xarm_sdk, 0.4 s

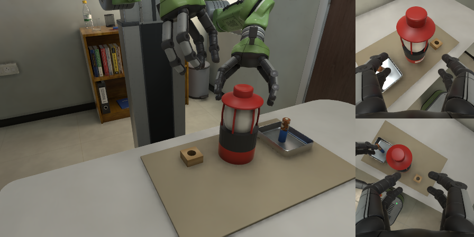R 545 -118 228, 42 14 -90, 51 -86 10, 55, tips 18 -35 147, 18 36 147, -18 36 147, -18 -36 146. L 533 16 123, 55 -48 -68, -66 -75 0, 110, tips 18 64 146, 18 -63 147, -18 -63 146, -18 63 147. Base. Camera 966 -344 372, -80 34 -50, 40 92 -2
right.set_servo_cartesian([545.4, -117.8, 227.7, 173.6, -25.3, 33.4])
right.set_gripper_position(372)
right.move_thumb(18.4, -35.4, 146.7)
right.move_index(18.4, 35.8, 146.6)
right.move_middle(-18.4, 35.9, 146.6)
right.move_ring(-18.4, -35.9, 146.4)
left.set_servo_cartesian([533.2, 16.3, 122.7, -179.8, -47.2, -41.4])
left.set_gripper_position(744)
left.move_thumb(18.4, 63.6, 146.3)
left.move_index(18.4, -62.8, 146.7)
left.move_middle(-18.4, -62.5, 146.4)
left.move_ring(-18.4, 62.9, 146.7)
base.move(0.0, 0.0, 0.0)

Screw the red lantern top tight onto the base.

right.set_servo_cartesian([535.3, -134.8, 230.8, 172.1, -30.3, 34.1])
right.move_index(18.4, 35.7, 146.7)
right.move_middle(-18.4, 35.5, 146.5)
right.move_ring(-18.4, -36.3, 146.3)
left.set_servo_cartesian([527.1, 21.2, 134.1, -179.6, -42.2, -42.0])
left.set_gripper_position(745)
left.move_thumb(18.4, 63.8, 146.3)
left.move_index(18.4, -63.6, 146.6)
left.move_middle(-18.4, -63.0, 146.7)
left.move_ring(-18.4, 63.5, 146.7)
